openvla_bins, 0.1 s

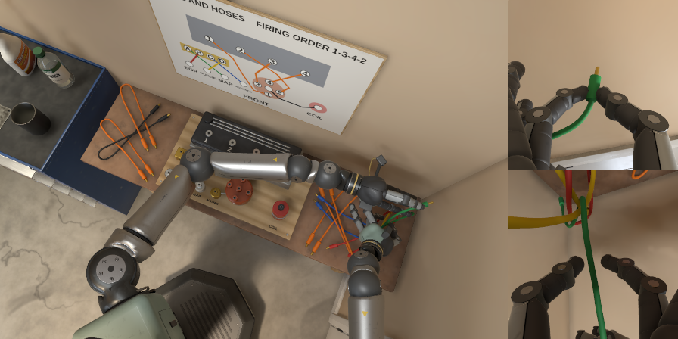R 386 157 1069, 51 -35 78, -74 -64 20, 18, tips 0 -19 145, 23 103 129, 0 16 147, -23 103 129. L 410 91 920, 93 33 -19, -17 -10 -98, 5, tips 0 11 143, 23 -78 145, 0 -11 146, -23 -78 145. Base. Camera 1309, 0 -29 -96

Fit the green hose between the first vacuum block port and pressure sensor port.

128 128 128 128 128 128 19 128 128 128 128 128 128 128 127 128 128 128 128 128 128 128 128 128 128 0 128 128 128 128 128 128 128 128 128 128 128 128 128 128 128
